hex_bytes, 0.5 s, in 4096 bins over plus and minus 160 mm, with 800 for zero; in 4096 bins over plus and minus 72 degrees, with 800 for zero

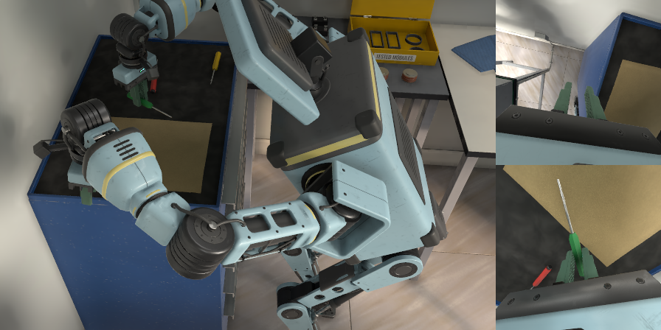R -264 932 1101, 0 100 0, -59 0 -81, 15. L -313 875 724, -17 99 1, 7 1 100, 26. Base. Camera 1961, 2 73 68, 100 -3 0

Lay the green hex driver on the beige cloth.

842BD18717FE7FBC97EB3800800800800800800C33800800800
